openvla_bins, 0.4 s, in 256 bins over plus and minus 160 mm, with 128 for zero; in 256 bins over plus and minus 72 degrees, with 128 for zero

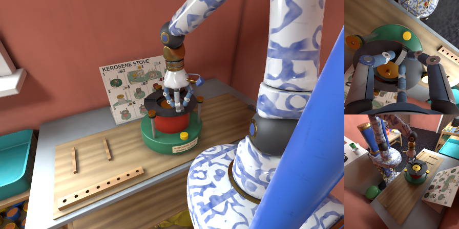R 25 -34 682, 10 79 60, -88 35 -31, 31, tips 0 -25 146, 20 12 146, -19 12 146. Base. Camera 1366, -3 -81 -58

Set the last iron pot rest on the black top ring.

133 111 120 128 132 131 64 128 127 128 129 129 128 127 128 128 128 128 128
